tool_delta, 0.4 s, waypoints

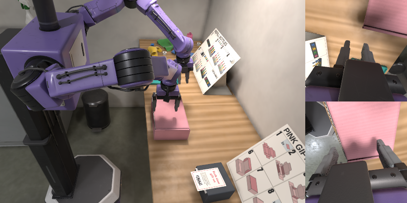R 105 647 691, 1 100 1, 100 -1 6, 94. L 209 620 884, 17 99 1, -98 17 -5, 30. Base. Camera 1632, 5 66 75, 100 -7 0

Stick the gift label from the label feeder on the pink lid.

R357546504465525480500 L500500500 B500500500
